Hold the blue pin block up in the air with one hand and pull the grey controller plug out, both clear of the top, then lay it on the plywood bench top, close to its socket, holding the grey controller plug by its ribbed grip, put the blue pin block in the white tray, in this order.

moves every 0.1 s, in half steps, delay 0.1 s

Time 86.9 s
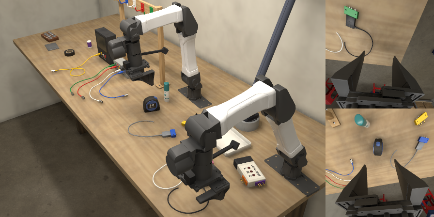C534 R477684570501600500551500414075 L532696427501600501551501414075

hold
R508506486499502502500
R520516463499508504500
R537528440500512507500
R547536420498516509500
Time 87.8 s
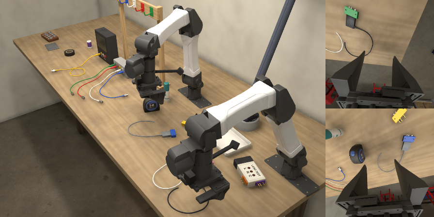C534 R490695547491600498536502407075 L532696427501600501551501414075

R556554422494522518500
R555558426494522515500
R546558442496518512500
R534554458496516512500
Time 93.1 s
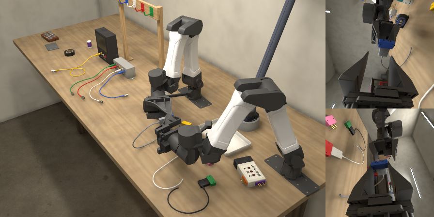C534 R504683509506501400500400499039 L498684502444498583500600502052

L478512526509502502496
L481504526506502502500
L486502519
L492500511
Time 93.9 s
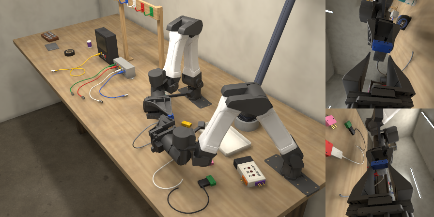C534 R504683509506501400500400499039 L494686507445494584500600507048

L498502503500500500460
R502496501497500500500 L498502503500500500473
R506496502497498500500 L494502498500498500500
R526498509498486499500 L476498485501486498500
R550502517500474497500 L459496472503474500500
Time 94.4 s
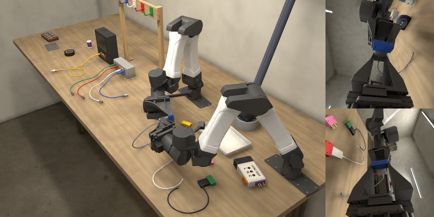C534 R505683509507501400500400499039 L494686507445494583500600507027

R572504527502462494500 L439494457503462500500
R594508535503450492500 L423492440504452501500
R611512542503440492500 L409490425506442499500
R626514552503430492500 L397488411506432499500
R639514558506424492500 L386486398507426500500
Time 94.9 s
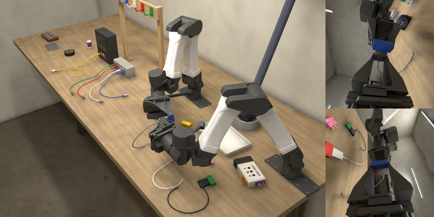C534 R506683509509500400498400500039 L493686506443495582500600507027

R645516563507420490500 L384484391507422500500
R583510542505452494500 L433488430
hold
R508498509
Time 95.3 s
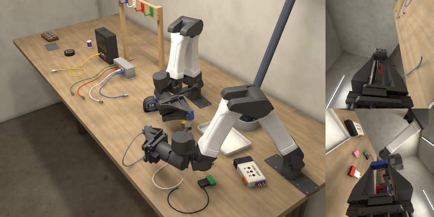C534 R524685516541502409495400495039 L479685493420493560498600509027

L490498497
hold
hold
L494500498
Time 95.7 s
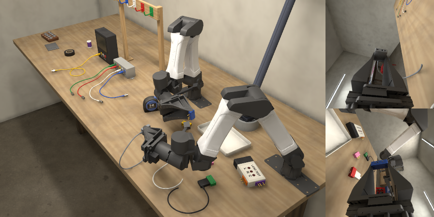C534 R525685517543502410495400495039 L478684492419492559497600509027

hold
R505498506500496503500 L494502505497498498500
R504498511 L494506511488498496500
R504498515502496507500 L497508518479500492500
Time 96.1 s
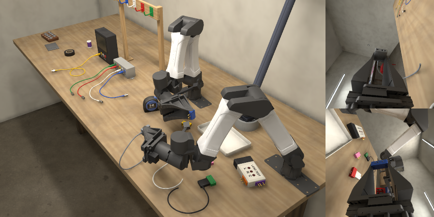C534 R525685518544503410496400495039 L478685493419494558499600507027

R503498520503496510500 L500504523473502490500
R503498522502494511500 L503502530468506489500
R503498522502494511500 L507502535466508489500
R502498521502496514500 L510506537462508487500
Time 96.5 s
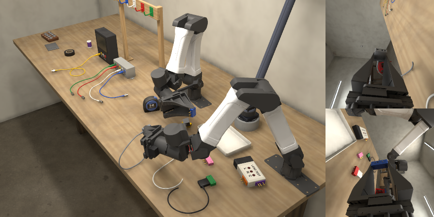C534 R526685521546507412501400492039 L478688498421513560507599488027

R502496521501496516500 L514508538462508487500
R502496521502496514500 L515508536464508485500
R503496522504494515500 L515508536464508485500
R505496524504496515500 L517508535465510484500
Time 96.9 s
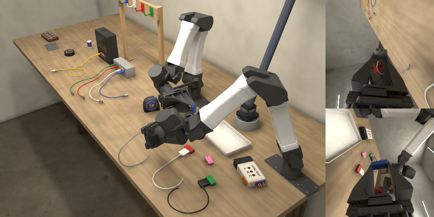C534 R526685526547514413510401490039 L481691505428537558517592463027

R504494525501496516500 L518508533465510484500
R502496527504496515500 L519510532465510484500
R502496527504496515500 L521510533465512484500
R502494527504496515500 L521516533463512483500
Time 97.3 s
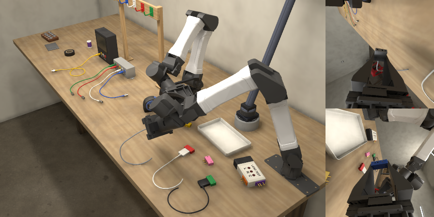C534 R527685531548522415520403487039 L486695512438559551524577441027

R502494527505498516500 L521524533463510483500
R501494526505498516500 L525528531464510481500
R502494527504498518500 L527530528466510479500
R500496527507496518500 L525530526464510481500
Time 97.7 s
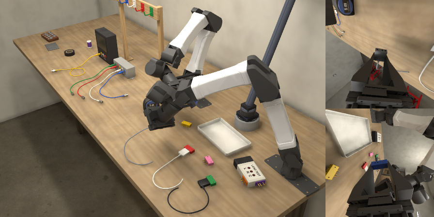C534 R528685536547530417531406484039 L490699518450577539528557423027

R500494527507496518500 L525530524463512483500
R501494526507496518500 L526530522463512483500
R501496526507496518500 L528532519463512483500
R500498523510494517500 L528536516464512485500
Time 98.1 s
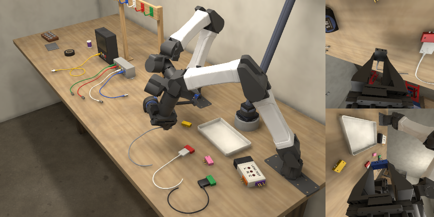C534 R528684542546540420542411480039 L496705523463590521527532409027

R500498520510494517500 L526538512464512485500
R498498519510494517500 L524542508465512487500
R497500518508494516500 L521544506470512490500
R497500518508494516500 L516544502478508493500
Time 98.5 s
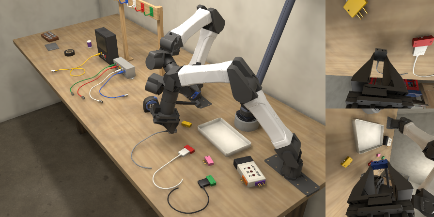C534 R528685546544550425552418476039 L501713525473596501521507403027

R497500518509494514500 L507542500
R496500515508494513500 L502538501
R497502510506494512500 L501534498500502500519
R498502506 L501528498
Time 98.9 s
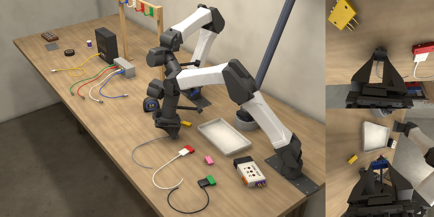C534 R527685549542558430561425474039 L502720525474596495519501402027

R499500504502498504500
hold
R500498500
R500498500503498502500 L498512509
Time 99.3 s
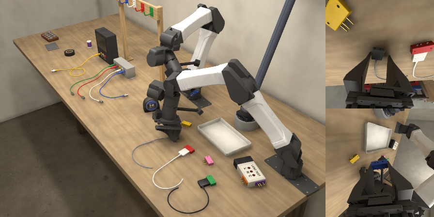C534 R527686549542560431563426474039 L502720524474596494519499402046

R499500502505496506500 L498498509
R499502502510494510500 L502474511
R499506502515492514500 L506448512
R500508497518490516500 L511430498503498500500
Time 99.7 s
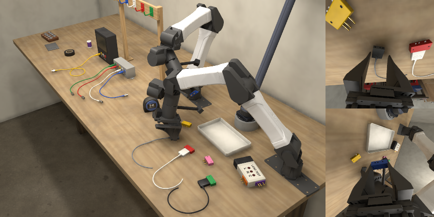C534 R527686549541565436567431472039 L503717524475597494519499402046

R502510491521488516500 L519418474
R508514483524486518500 L531416451504496498500
R515518474527484520500 L535426426504494498500
R526524465529482524500 L541442408502494497500
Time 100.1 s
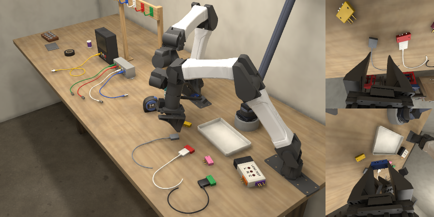C534 R528689547537578450577444469039 L507703517476597494521500402046

R538530456526484529500 L545454399501494498500
R549536454521486533500 L550466395500494497500
R556540455515490536500 L553476395501492498500
R558546456511492538500 L552484397501492498500
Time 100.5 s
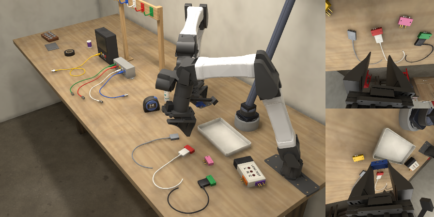C534 R536696539524592468589466470039 L515695497477597493526499403046

R555550459509492539500 L550488400502492501500
R548548466505492536500 L543494412502494501500
R542542471503494532500 L536498425500494503500
R529530482500496523500 L524498451
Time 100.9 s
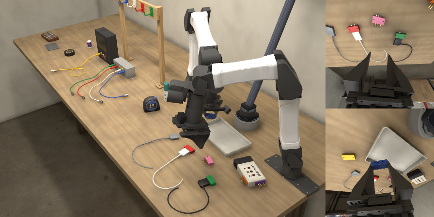C534 R546705531501597475596492473039 L524693477478597492531500405046

R516514489499498512500 L512498477500498500500
hold
hold
R502502494 L502498501502500501500
R510512490497502500500
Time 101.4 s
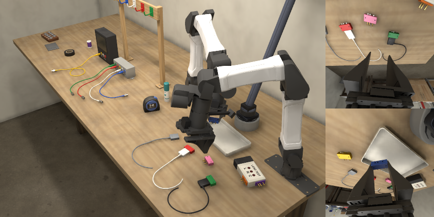C534 R549708530494597475597500475039 L526693473478597491533499406046

R518524489494502501500
R520534490492500501500
R515540494492500501500
R509538494
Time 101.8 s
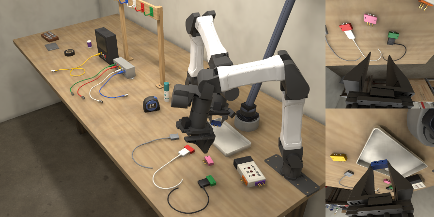C534 R552712529493596472597499475039 L526693473478597492533499406046

R507534498497502500500
R504526498
R500520500499500502513
R498512499
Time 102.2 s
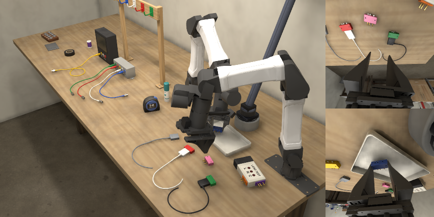C534 R553718528493595469597498474039 L526693473478597492533499406046

hold
R500508500
R500506500
R502492501
R502474501
R498450503
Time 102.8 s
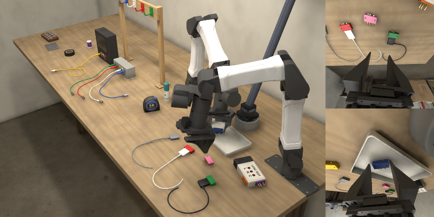C534 R553719528493595469597499474052 L526693473478597492533499406046

R498432503
R486426509
R469428515
R457434521
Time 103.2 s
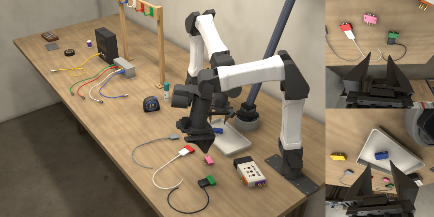C534 R552708529493595469597499474052 L526693473478597492533499406046

R453440520
R457452518
R465460514
R478474509
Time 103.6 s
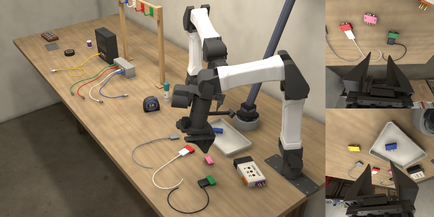C534 R543696533492595469597499474052 L526693473478597492533499406046

hold
hold
hold
hold
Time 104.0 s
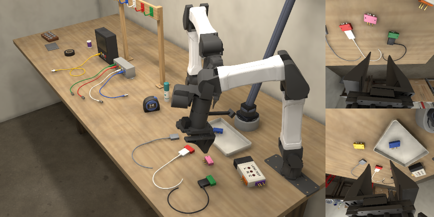C534 R540694534492595469597500474052 L526693473478597492533499406046

hold
hold
hold
hold
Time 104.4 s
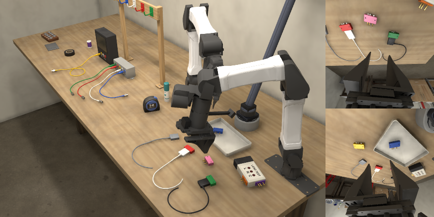C534 R540694534492595469597500474052 L526693473478597492533499406046

hold
hold
hold
hold
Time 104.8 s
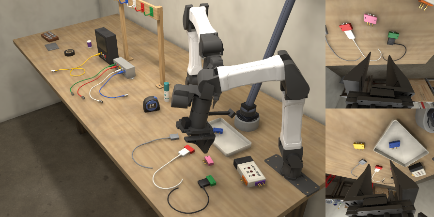C534 R540694534492595469597500474052 L526693473478597492533499406046

done
